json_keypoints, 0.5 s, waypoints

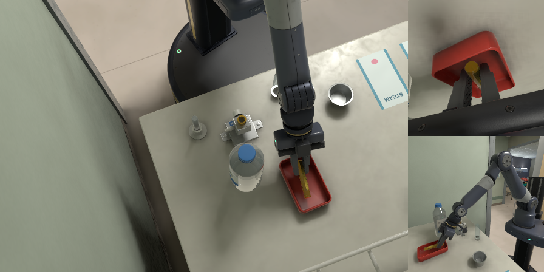R 630 -244 33, 50 -22 -84, 41 91 0, 15. Camera 794 -548 1222, -30 13 -95, 57 82 -7
{"arm": {"points": [570.1, -217.2, 133.7, 622.9, -259.5, 33.1, 637.1, -228.0, 33.2]}}

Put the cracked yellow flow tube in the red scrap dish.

{"arm": {"points": [570.6, -217.5, 121.2, 624.6, -257.3, 20.6, 636.5, -230.9, 20.7]}}
